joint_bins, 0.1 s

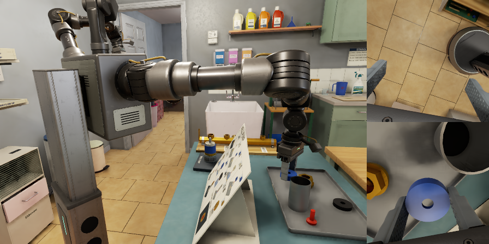R joints 101 68 -121 91 -69 4 25, 451 -555 81, 0 0 -100, -100 3 0, 54. L joints 4 136 15 115 -65 50 90, 377 434 462, 14 -14 -98, -72 -70 0, 110. Torso joints 808. Base. Camera -309 -820 490, 66 71 -27, 73 -69 -3

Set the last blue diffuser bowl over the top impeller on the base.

140 122 126 129 121 134 132 113 128 129 128 126 127 130 127 255 125 128 128 128
